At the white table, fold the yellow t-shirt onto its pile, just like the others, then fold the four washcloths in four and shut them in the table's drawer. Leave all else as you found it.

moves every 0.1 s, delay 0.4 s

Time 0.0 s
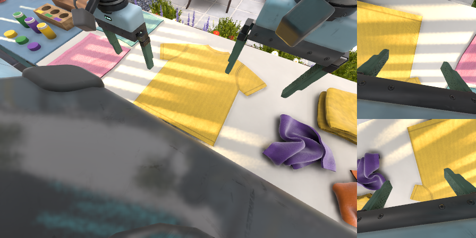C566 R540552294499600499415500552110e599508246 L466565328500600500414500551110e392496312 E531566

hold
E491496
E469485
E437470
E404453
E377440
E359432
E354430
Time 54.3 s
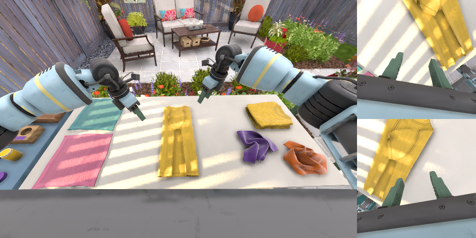C551 R530603362474597501568518571055e590551301 L455603337526597500568482429055e385558286 E500551

hold
hold
hold
hold
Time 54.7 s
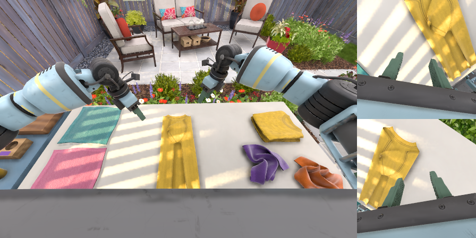C552 R530604361474597500568518571055e590551298 L455604336526597499568481429055e385558284 E500552

hold
hold
hold
hold
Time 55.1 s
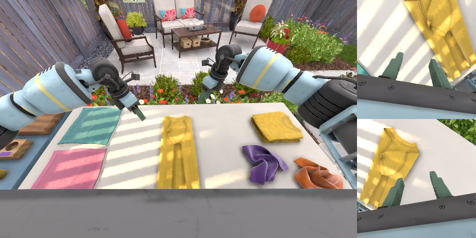C551 R530603361474597500568518571055e590551300 L455603337526597500568482429055e385558285 E500551

hold
hold
R499500502501497501500 L502501505501503499500
R498501503502493501500 L505503510502507499500
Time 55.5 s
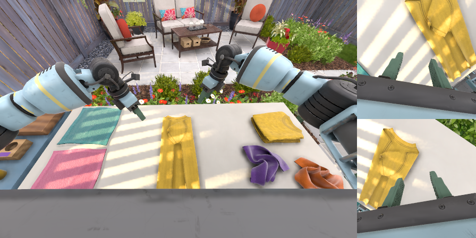C551 R530603361474597500568518571055e590551300 L455603337526597500568482429055e385558285 E500552

R497503504503489502500 L509506515502511498500
R496506506503485503500 L511509519503514497500
R495509506503484503500 L512511520504515497500
R493511505504484503500 L513513520504515497500
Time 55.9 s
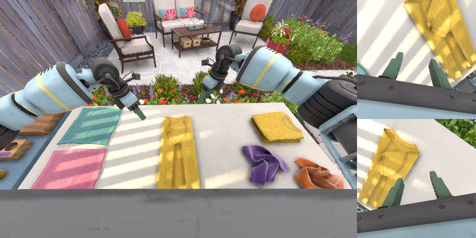C551 R530603362473596500564518575055e590551300 L456604339527596500564482426055e386558286 E500552

R492513504504484503500 L514515519504515497500
R492515504504484503500 L515517518504515497500
R491517504504484503500 L515519517504515497500
R491519503504485503500 L515520517504515497500
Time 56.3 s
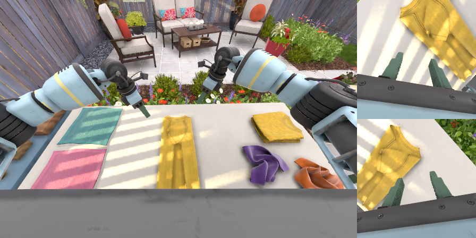C551 R527607364469595498544516588055e586554301 L461609347531595498546483413055e393561290 E500552

R490520502504484503500 L515521517505515497500
R490521501504484502500 L516521516505515497500
R489522501504486502500 L516522514504514498500
R489525500503489502500 L516524514503511498500
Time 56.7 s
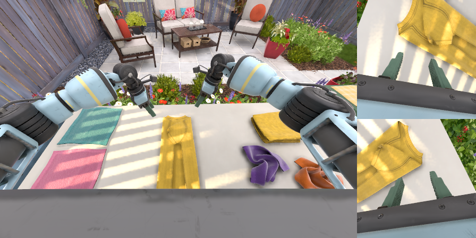C551 R523614366465594496521512597055e581558301 L468617355535594496524487404055e404565295 E500552

R488531500502494502500 L517527514502506499500
R487535501501498501500 L518529513
R489532500 L515526510
R491523500 L510520507500500500500
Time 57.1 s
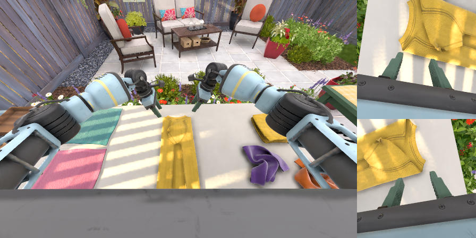C551 R519624366463593493500507600055e574563302 L475627361537593494504492400055e416568298 E500552

R495512500 L505510504
hold
hold
hold
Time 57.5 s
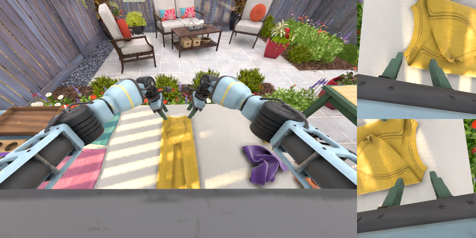C552 R514637366462592493498507600055e564569301 L481638366538592493502492400055e432571299 E500552

hold
hold
R500500500
L499500500
hold
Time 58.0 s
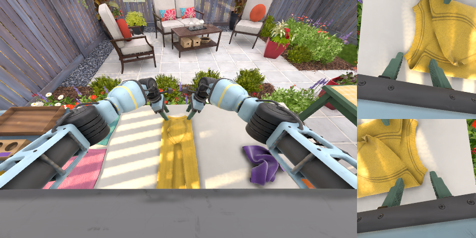C551 R514638366462592493498506600055e563569301 L481638366537593494502493400055e433571300 E500552

L500500500
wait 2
R500503499 L500503499
R500506498 L499506498
R501509498 L499508498
R501510499 L499509498
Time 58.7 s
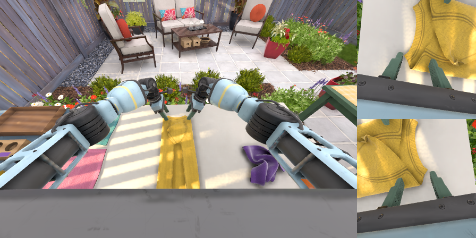C551 R514638366462592493498506600055e563569301 L481638366537592494502493400055e433571300 E500552

R500510499 L500509498
R500509499 L499508499
R500507500 L500507500
R500506500 L500506500
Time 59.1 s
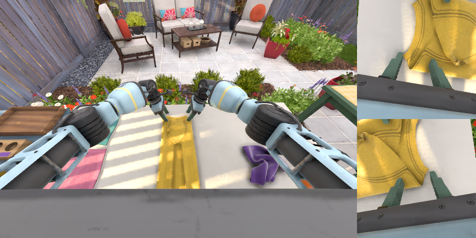C551 R514642365462592493498507600055e563571300 L481641365537593494502493400055e433573299 E500552

R500504500 L500504501
R500503500
hold
hold
